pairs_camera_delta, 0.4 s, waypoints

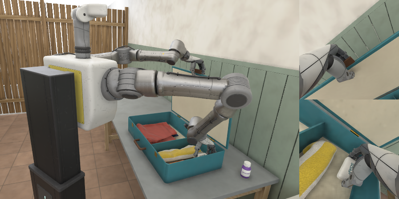R 297 324 1103, -16 94 29, 91 3 41, 76, tips 11 3 134, 25 95 135, 7 96 136, -12 95 132. L 306 -148 1210, 23 88 41, -90 36 -27, 26, tips 15 -29 134, 25 -72 135, 7 -72 135, -11 -72 132. Base. Camera 685, 5 -95 -30

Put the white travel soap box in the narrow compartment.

R: position x=+0 y=+3 z=+2 rotation rx=+0.1 ry=+0.1 rz=-0.1 grip=-15 thumb thumb_x=-1 thumb_y=+19 thumb_z=+0 index index_x=-1 index_y=-11 index_z=+0 middle middle_x=+0 middle_y=-5 middle_z=+0 ring ring_x=+0 ring_y=-3 ring_z=+0 | L: position x=+0 y=+0 z=+0 grip=-1 thumb thumb_x=+0 thumb_y=-1 thumb_z=+0 index index_x=+1 index_y=+1 index_z=+0 middle middle_x=+0 middle_y=+0 middle_z=+0 ring ring_x=+0 ring_y=+0 ring_z=+0 | base forward=+0 left=+0 turn_left=+0.0
